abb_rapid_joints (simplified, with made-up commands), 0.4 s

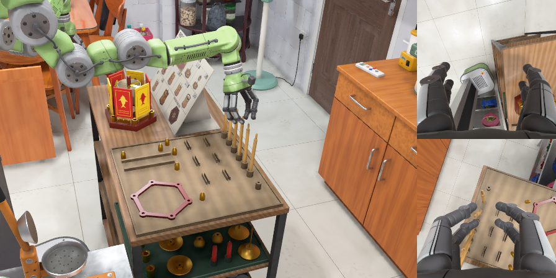R joints 11 31 55 8 122 106 -50, 644 -409 226, 3 -42 -91, -100 -9 1, 33, tips 18 -24 147, 18 24 147, -18 24 147, -18 -24 146. L joints 43 -16 64 65 121 147 -130, 373 467 169, 0 0 -100, 89 -46 0, 126, tips 18 74 147, 18 -74 147, -18 -74 147, -18 74 147. Torso joints 841. Base. Camera -231 -1422 1028, 49 67 -56, 82 -56 4
T_ROB_R: MoveAbsJ [10.9,31.0,55.5,7.8,122.5,106.0,-49.9], v10, fine, tool0;
T_ROB_R: g_MoveTo 32.8;
T_ROB_R: Set_thumb [18.2,-24.4,146.9];
T_ROB_R: Set_index [18.4,24.4,146.6];
T_ROB_R: Set_middle [-18.4,23.9,146.7];
T_ROB_R: Set_ring [-18.4,-23.7,146.5];
T_ROB_L: MoveAbsJ [42.9,-16.3,63.8,64.8,120.5,147.4,-129.8], v10, fine, tool0;
T_ROB_L: g_MoveTo 126.1;
T_ROB_L: Set_thumb [18.4,74.0,146.6];
T_ROB_L: Set_index [18.4,-74.1,146.5];
T_ROB_L: Set_middle [-18.4,-74.1,146.5];
T_ROB_L: Set_ring [-18.4,74.1,146.5];
Set_torso [841.5];
Set_base [0.0,0.0,0.0];

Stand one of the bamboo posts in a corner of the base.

T_ROB_R: MoveAbsJ [16.7,34.8,49.3,9.1,130.1,95.6,-59.9], v150, fine, tool0;
T_ROB_R: Set_index [18.4,24.7,146.7];
T_ROB_R: Set_middle [-18.4,23.6,146.6];
T_ROB_R: Set_ring [-18.4,-23.6,146.4];
Set_base [0.1,0.0,0.0];
